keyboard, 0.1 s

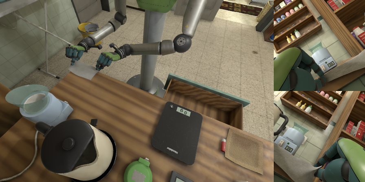R -356 520 528, -19 40 -90, -11 -92 -38, 0, tips 14 40 125, 16 52 126, 6 44 65, -10 41 57, -21 40 52. L -202 519 492, -55 48 -68, 29 88 38, 0, tips 16 -41 123, 16 -55 125, 7 -45 63, -10 -43 56, -22 -42 51. Camera 1388, 2 83 55, 100 -2 0

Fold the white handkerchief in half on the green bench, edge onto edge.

R> r1 i1 middle 0 1 -1
